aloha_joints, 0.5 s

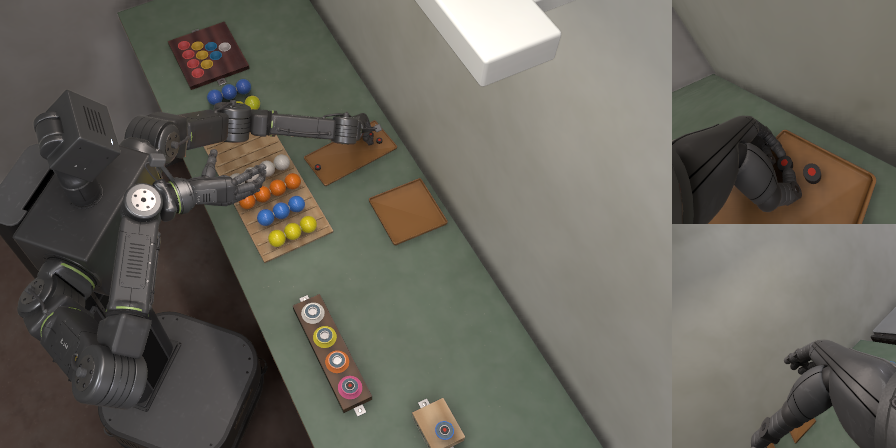R joints 119 29 -68 129 -116 62 -26, 345 112 585, 2 96 -28, 100 -3 -4, 81, tips 13 -10 103, 18 89 104, 3 90 105, -11 90 102, -24 88 86. L joints 7 50 0 64 8 -68 115, 417 685 1, 36 16 -92, 42 -91 0, 8, tips 15 -24 90, 15 -51 91, 5 -37 62, -8 -34 55, -18 -33 50. Torso joints 818. Base. Camera 844 -605 1729, -21 48 -85, 94 34 -3
[0.122, 0.877, -0.002, 1.124, 0.145, -1.183, 2.013, 0.09, 0.015, -0.024, 0.090, 0.015, -0.051, 0.091, 0.005, -0.037, 0.062, -0.008, -0.034, 0.055, -0.018, -0.033, 0.050, 2.072, 0.503, -1.194, 2.249, -2.030, 1.083, -0.459, 1.00, 0.013, -0.010, 0.103, 0.018, 0.089, 0.104, 0.003, 0.090, 0.105, -0.011, 0.090, 0.102, -0.024, 0.088, 0.086, 0.818, 0.000, 0.000, 0.000]

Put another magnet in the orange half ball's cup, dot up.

[0.122, 0.877, -0.002, 1.123, 0.145, -1.184, 2.013, 0.04, 0.014, -0.026, 0.089, 0.016, -0.048, 0.090, 0.005, -0.037, 0.057, -0.008, -0.034, 0.051, -0.017, -0.033, 0.046, 2.072, 0.502, -1.195, 2.248, -2.030, 1.083, -0.459, 1.00, 0.013, -0.010, 0.103, 0.018, 0.089, 0.104, 0.003, 0.090, 0.105, -0.011, 0.090, 0.102, -0.024, 0.088, 0.086, 0.818, 0.000, 0.000, 0.000]
